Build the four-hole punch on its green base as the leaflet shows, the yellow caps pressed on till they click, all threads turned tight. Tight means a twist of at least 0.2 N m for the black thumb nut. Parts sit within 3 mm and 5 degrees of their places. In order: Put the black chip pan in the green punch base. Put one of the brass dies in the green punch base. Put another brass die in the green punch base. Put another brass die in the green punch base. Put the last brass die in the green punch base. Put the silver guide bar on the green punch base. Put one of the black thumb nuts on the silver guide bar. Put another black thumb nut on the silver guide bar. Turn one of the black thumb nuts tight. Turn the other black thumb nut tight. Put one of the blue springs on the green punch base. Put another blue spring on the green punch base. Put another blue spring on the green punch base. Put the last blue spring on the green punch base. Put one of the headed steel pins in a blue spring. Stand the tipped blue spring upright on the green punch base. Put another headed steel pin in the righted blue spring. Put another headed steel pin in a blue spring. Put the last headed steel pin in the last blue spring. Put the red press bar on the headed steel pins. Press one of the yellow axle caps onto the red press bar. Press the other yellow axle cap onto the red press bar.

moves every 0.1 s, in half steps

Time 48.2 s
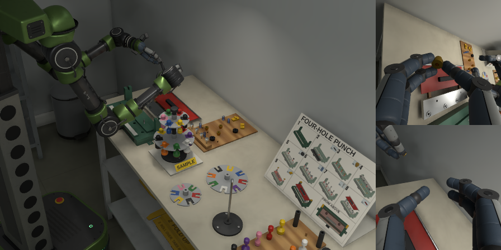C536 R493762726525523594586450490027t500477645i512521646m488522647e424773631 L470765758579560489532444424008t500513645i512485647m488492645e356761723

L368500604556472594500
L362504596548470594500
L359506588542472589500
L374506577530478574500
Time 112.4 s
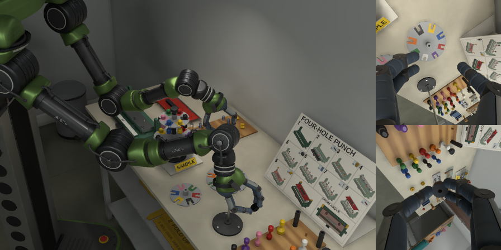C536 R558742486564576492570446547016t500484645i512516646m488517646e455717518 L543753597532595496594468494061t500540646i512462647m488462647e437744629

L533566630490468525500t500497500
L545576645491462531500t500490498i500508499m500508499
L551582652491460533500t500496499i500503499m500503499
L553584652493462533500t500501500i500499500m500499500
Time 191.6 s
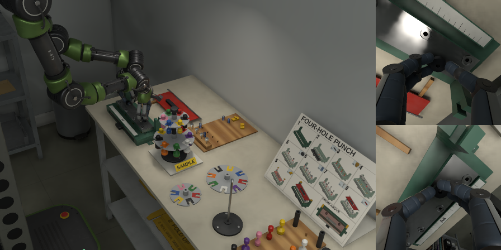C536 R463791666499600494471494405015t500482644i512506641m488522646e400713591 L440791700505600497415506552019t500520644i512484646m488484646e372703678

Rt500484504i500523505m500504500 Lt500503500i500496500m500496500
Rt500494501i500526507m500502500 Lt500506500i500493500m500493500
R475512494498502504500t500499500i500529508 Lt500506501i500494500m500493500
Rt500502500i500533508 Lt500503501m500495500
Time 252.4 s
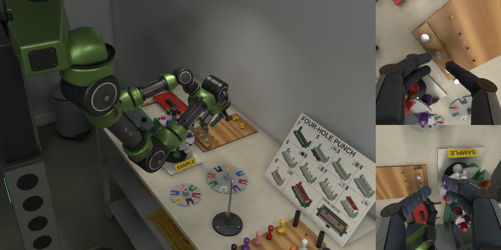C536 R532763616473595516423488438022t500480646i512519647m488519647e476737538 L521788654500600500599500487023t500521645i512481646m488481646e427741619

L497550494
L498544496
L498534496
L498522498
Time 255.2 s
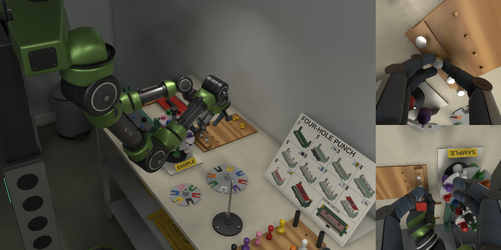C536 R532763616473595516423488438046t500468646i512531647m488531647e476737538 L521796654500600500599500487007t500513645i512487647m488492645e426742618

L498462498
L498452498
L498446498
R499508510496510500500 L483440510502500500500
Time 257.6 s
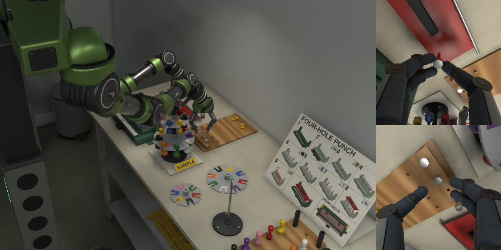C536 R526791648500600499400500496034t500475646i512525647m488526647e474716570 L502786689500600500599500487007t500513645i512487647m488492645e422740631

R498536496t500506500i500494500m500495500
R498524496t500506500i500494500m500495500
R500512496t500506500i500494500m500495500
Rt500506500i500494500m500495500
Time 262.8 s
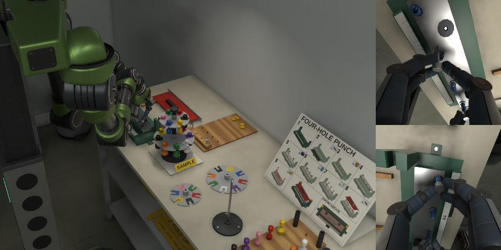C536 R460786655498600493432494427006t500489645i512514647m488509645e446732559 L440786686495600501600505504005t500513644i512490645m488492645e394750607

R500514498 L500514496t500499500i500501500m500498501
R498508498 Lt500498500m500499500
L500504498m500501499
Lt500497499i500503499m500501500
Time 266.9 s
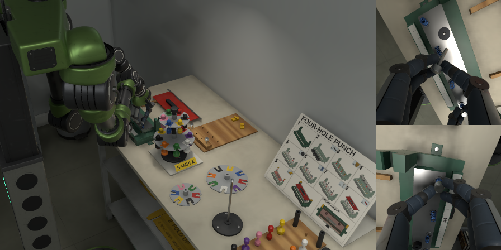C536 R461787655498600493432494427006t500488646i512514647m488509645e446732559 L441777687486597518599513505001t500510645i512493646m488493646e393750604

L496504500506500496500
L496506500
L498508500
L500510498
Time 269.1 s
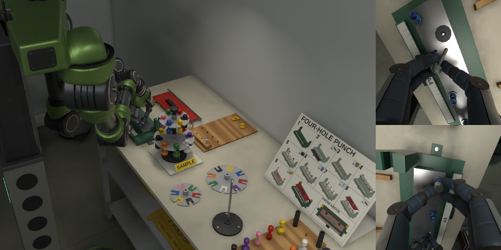C536 R461787655498600493432494427007t500488646i512514647m488509645e446732559 L441788687488597520599511505001t500510645i512493646m488493646e391750600

Rt500501499i500497499 Lt500496499i500502500m500502500
R498494496t500499500i500501500m500501500 Li500503499
R498490496t500498500i500502500m500502500
R498482496t500497500i500503500m500504500 Li500504498
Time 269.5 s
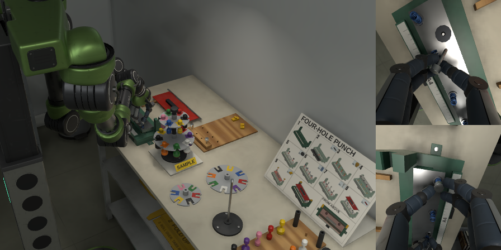C536 R460787655498600493432494427009t500486646i512516648m488510645e446732559 L441788687488597520599511505000t500508645i512493646m488494646e391750600

R498474496t500496500i500504500m500505500 Li500504499m500501499
R500464498t500492500i500506499m500508501 Lt500497499
R500460498t500494499i500503499
R500468498m500505501 Lm500501500
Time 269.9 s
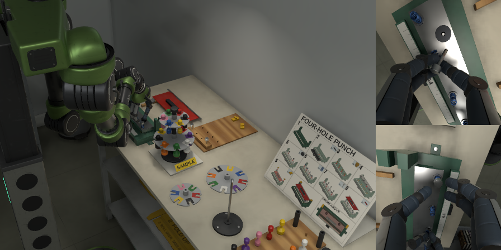C536 R460783655498600493432494427022t500480646i512520647m488517645e446732559 L441788687488597520599511505000t500508645i512493647m488495645e391750600

Rt500499500
Lt500498499
Rm500501501 Lt500499499m500500501
hold
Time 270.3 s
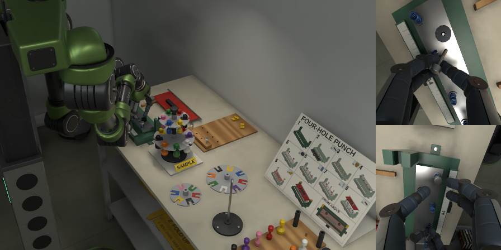C536 R460780655498600493432494427024t500479646i512520647m488519646e446732559 L441788687488597520599511505000t500508645i512493647m488495646e391750600

Li500503499
R500496496 L502498496502504500500t500498500
R505492494 L519492490508518503500
R513484491502504502500 L541488484519538506500
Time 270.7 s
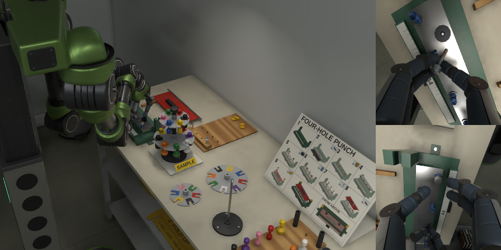C536 R460780654498600493432494427024t500479646i512520647m488520647e446732559 L441788687489597521599511503000t500509645i512493647m488494646e391750600

R521474486502506504500 L565480480529562510500
R529466481503510506500 L582478477539582513500
R530460479503510506500 L590476478545594514500
R532460477501510506500 L591476482549598514500
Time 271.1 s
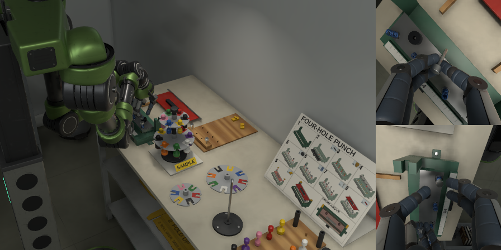C536 R464776652495600495429493430024t500479646i512520647m488520647e448733558 L453785685494591542593520469000t500509645i512493647m488494646e390750599

R530458475501508506500 L589476486551600512500t500497499i500504498m500501499
R530458473501508506500 L589476488553600511500m500502499
R530458471501508506500 L589476490553600509500t500496499i500505498
R528458472503508506500 L589476490555600509500
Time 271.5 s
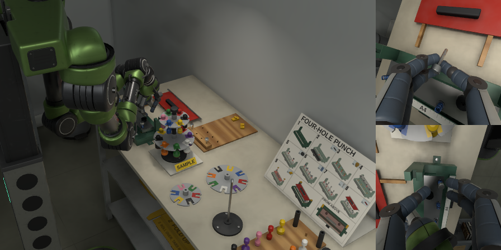C536 R469770649492600495426491433024t500479646i512520647m488520647e450734556 L467781684517576563564539434000t500508645i512494646m488495646e389750598

R526458472500508504500 L589478488555598507500
R524458470500506504500 L589478486557598507500
R522456470500506504500 L589478482559598505500
R521456468 L586478479559598505500
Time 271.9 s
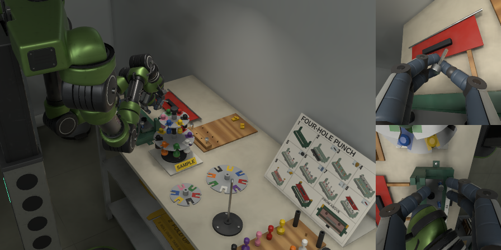C536 R473763645489599496424489436024t500479646i512520647m488520647e452734555 L482777683549558566524563426000t500508645i512494646m488496646e390750599

R519456466500504504500 L584480473558598503500
R517458466 L582480469558598503500
R515458465498502502500 L577482463560598503500
R513456465 L573484462562596503500i500504499
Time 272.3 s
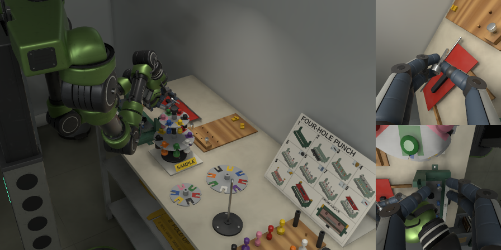C536 R476757640487599497423488437024t500479646i512520647m488520647e454735554 L496774678578541547489584447000t500507645i512495646m488496646e392750602

R511456465498500500500 L567488458562596503500t500497499m500501500
R509456463498498500500 L561492457562596503500
R505462467496498498500 L547494460554582501500m500502500
R504474478 L528498472536556501500m500502499
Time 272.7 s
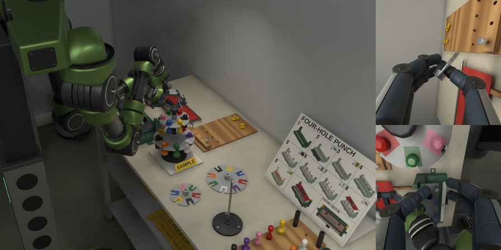C536 R477751636487599496423488437024t500479646i512520647m488520647e455735553 L505773672593532519471594482000t500506645i512496646m488495646e397749606

Li500502499
Lt500497498m500502499
Lt500498499i500502500m500501500
hold
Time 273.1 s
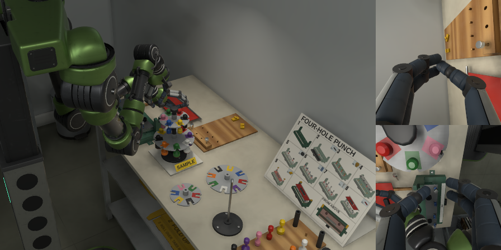C536 R478749634488599494423487437024t500479646i512520647m488520647e455735553 L508773670595531505469595499000t500506645i512496646m488496646e398749607

hold
hold
hold
Rt500499500i500501500m500501500
Rt500490503i500511503m500511503
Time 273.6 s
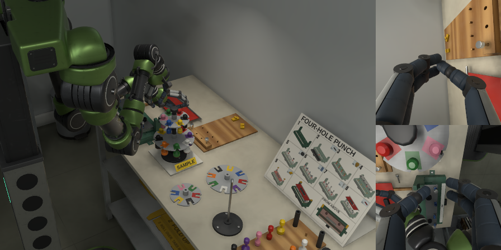C536 R478749634488599494423487437025t500478646i512520647m488520647e455735553 L508773670595531505469595499000t500506645i512496646m488496646e398749607

Rt500471505i500529505m500529505
Rt500458502i500540502m500543502
Rt500459498i500539498m500542497
Rt500471495i500529495m500529495
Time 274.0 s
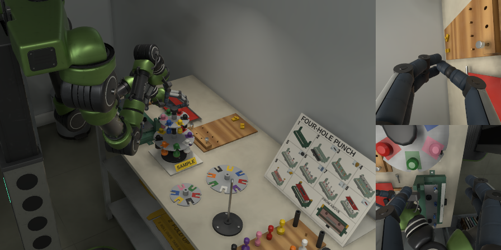C536 R478749634488599494423487437089t500446650i512551651m488553652e455735553 L508773670595531505469595499000t500506645i512496646m488496646e398749607

hold
hold
Ri500503499
Rt500506499i500495499m500495499 L496498502496496500500t500499499i500501499m500500499
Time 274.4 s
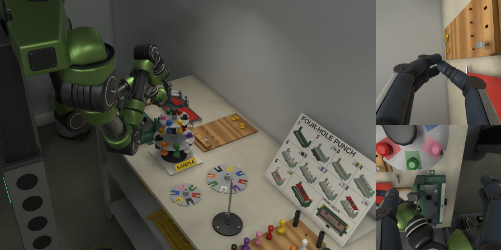C536 R478749634488599494423487437126t500425646i512573647m488574647e455735553 L508773670595531505469595499000t500506645i512496646m488496646e398749607

Rt500512500i500488500m500488500 L492502519482484500500t500506500i500493500m500493500
L482504542466468497500t500517501i500483501m500482501
Rt500510499i500489499m500490499 L472506567446450497500t500522501i500477501m500477501
Rt500510499i500489499m500490499 L461506584429436496500i500481500
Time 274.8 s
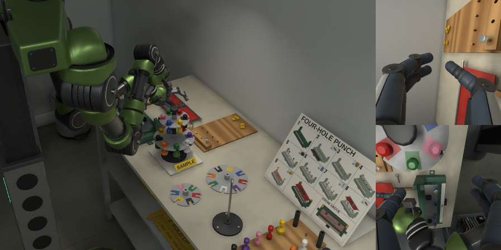C536 R478749634488599494423487437103t500439646i512558647m488559647e455735553 L505774677594532516473593476027t500523646i512480647m488479647e399749608

Rt500511500i500489500m500490500 L454504596419430497500
Rt500512500i500487500m500488500 L448504599415428497500
Rt500512498i500487495m500488498 L444500601413428497500i500498500
Rt500511495i500488492m500489495 L440500599411428498500
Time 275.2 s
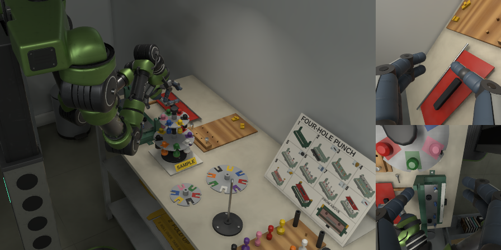C536 R478749634488599494423487437073t500454645i512542644m488545646e455735553 L497775693584542534493571430040t500529646i512472646m488472647e401748614

Rt500513488i500486485m500488488 L436496598411430498500
Rt500513486i500488488m500487486 L432494596409432498500
Rt500511489i500489492m500489489 L428492597409432498500
Rt500511494i500490497m500490494 L428490593414434499500
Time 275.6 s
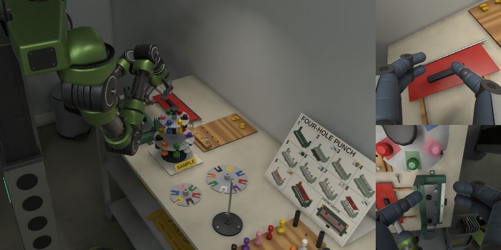C536 R478749634488599494423487437043t500469631i512528631m488530631e455735553 L486775709571559538524531408040t500529646i512472646m488472647e404746625

Rt500510498i500489500m500490498 L437488580424442499500
Rt500511499i500495500m500489499 L449488563440456499500
Rt500505500i500495500m500495500 L467490537462472499500
Rt500504500m500496500
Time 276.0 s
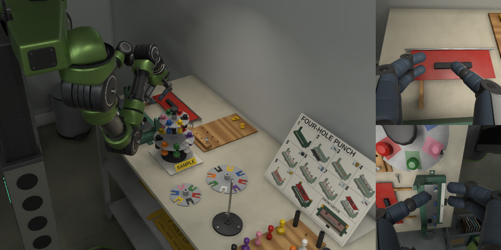C536 R478749634488599494423487437024t500479629i512520631m488520630e455735553 L479773718563570533546501411040t500529646i512472646m488472647e405743634

Rt500502499i500497499m500499500
Rt500501500i500499500
Rt500501500i500499500m500499500 L500498498
hold
B500502501
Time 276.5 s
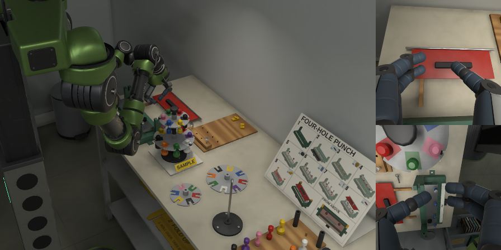C536 R478749634488599494423487437021t500481629i512518630m488519630e455735553 L478773719562571533547500412040t500529646i512472646m488472647e405743635

B498510504
B495524510
Ri500501500 B491537516
B489545520
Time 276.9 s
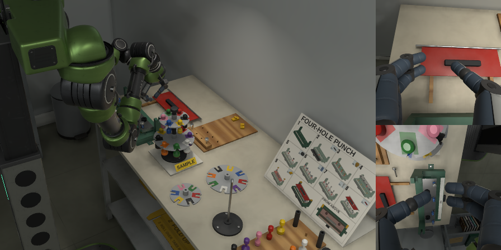C536 R471748641488599495425487435020t500481629i512518630m488519630e449735561 L470773726561571535549501413040t500529646i512472646m488472647e397743642

B489546520
B491540518
B494527512
B497512506
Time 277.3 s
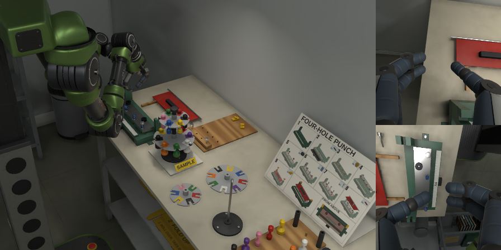C536 R452749659489599493428487431020t500481629i512518630m488519630e437735576 L447774744560571537554499416040t500529646i512472646m488472647e381743654

hold
hold
hold
hold
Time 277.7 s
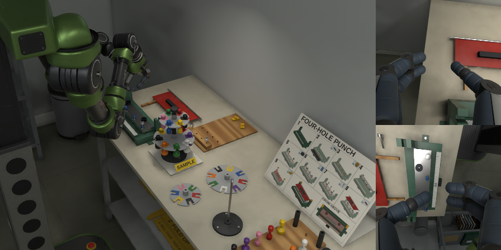C536 R455749657488599494428487431020t500481629i512518630m488519630e437735576 L448773742559571538554501416040t500529646i512472646m488472647e380743654

hold
hold
hold
hold
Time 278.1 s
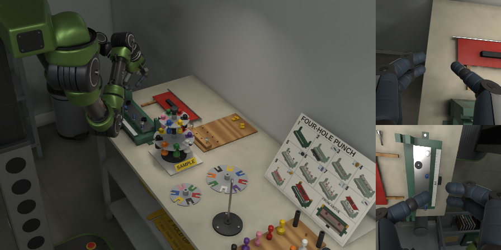C536 R453749659489599493429487431020t500481629i512518630m488519630e436735576 L447774744560571538554500416040t500529646i512472646m488472647e380743654

hold
hold
hold
hold
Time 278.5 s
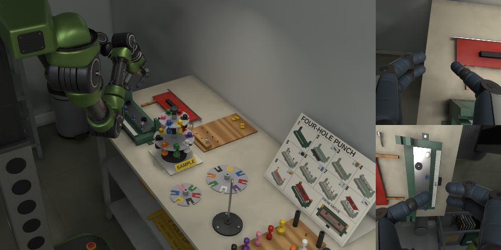C536 R453749658488599494428487431020t500481629i512518630m488519630e437735576 L447773743559571538554500416040t500529646i512472646m488472647e380743654

hold
R496498520504496498500
R490504547508494495500
R476528576507486491500
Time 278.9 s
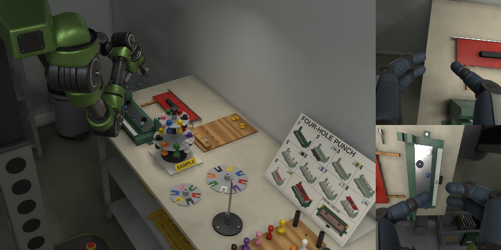C536 R453749661489599495429489430020t500481629i512518630m488519630e436735577 L447773743559571538554500416040t500529646i512472646m488472647e380743654

R466558591505482490500
R456586592503478490500
R453604586503476490500
R450616577503476492500
